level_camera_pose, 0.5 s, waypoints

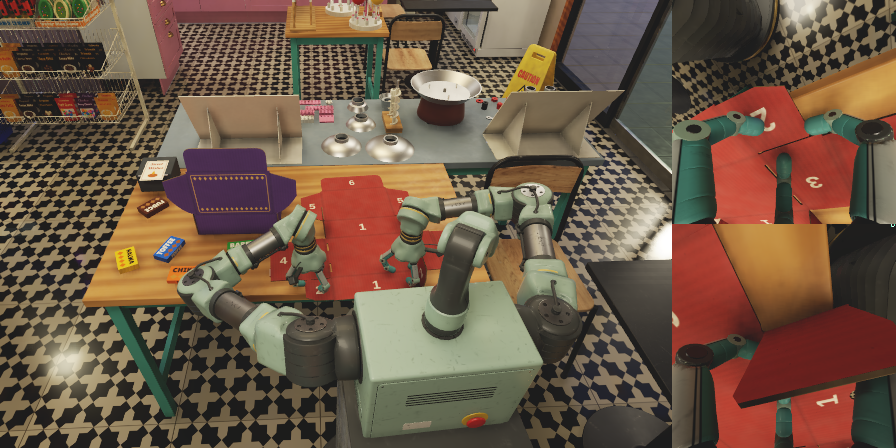R 210 983 866, -1 100 1, -68 0 -73, 47, tips 0 -31 132, 27 15 132, -28 16 132. L -50 981 827, 13 99 2, -98 14 -12, 47, tips 0 33 133, 27 -16 133, -27 -15 133. Base. Camera 985, 1 67 74, 100 -1 0
R552746467499600501432500427047t500500500i500500500m500500500 L487745457513599502402514488047t500500500i500500500m500500500 B500500500

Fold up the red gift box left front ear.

R553748466500600500431500428049t500500501i501503503m500500503 L488741457527596504405528489046t500499500m499500501
